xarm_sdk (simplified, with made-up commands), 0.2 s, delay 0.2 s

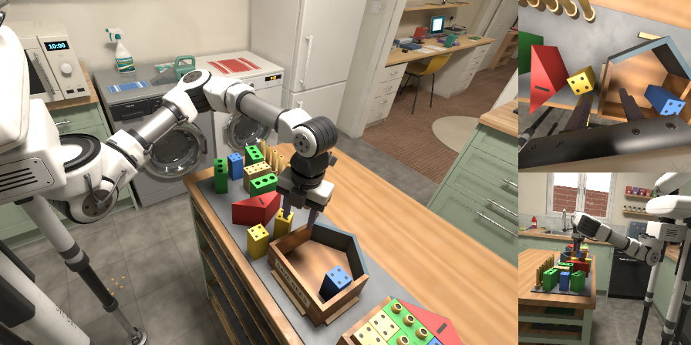R 637 -252 132, 0 0 -100, 41 -91 0, 51. Base. Camera 316 -536 606, 45 63 -63, 83 -55 4
arm.set_servo_cartesian([637.0, -251.7, 131.6, 179.8, 0.2, 24.2])
arm.set_gripper_position(395)
base.move(0.0, 0.0, 0.0)

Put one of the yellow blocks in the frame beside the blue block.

arm.set_servo_cartesian([639.9, -201.0, 122.8, 180.1, 0.2, 32.4])
